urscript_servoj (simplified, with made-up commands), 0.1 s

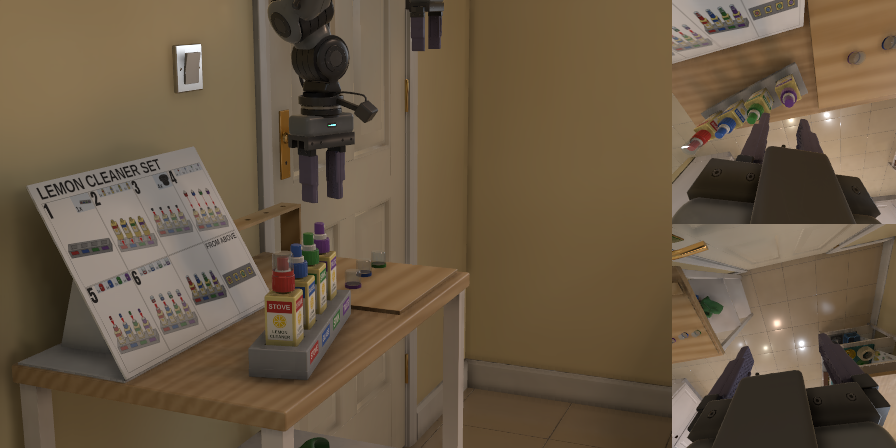R joints -38 111 22 127 -66 3 138, 348 -394 410, 0 0 -100, 0 -100 0, 94. L joints 39 86 -88 122 -48 -27 92, 224 406 216, 0 0 -100, -40 -91 0, 40. Torso joints 760. Base. Camera -477 1834 505, 42 -88 -21, -90 -43 -1
right: servoj([-0.6611, 1.9396, 0.3837, 2.2096, -1.1539, 0.0524, 2.4089])
right: rq_move(0)
left: servoj([0.6856, 1.4930, -1.5373, 2.1338, -0.8290, -0.4691, 1.6095])
left: rq_move(146)
set_torso([0.760])
set_base([0.000, 0.000, 0.0000])

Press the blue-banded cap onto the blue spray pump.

right: servoj([-0.6671, 1.9398, 0.3830, 2.2070, -1.1483, 0.0493, 2.4068])
left: servoj([0.7259, 1.3330, -1.5774, 2.1251, -0.8930, -0.5647, 1.7436])
set_torso([0.762])
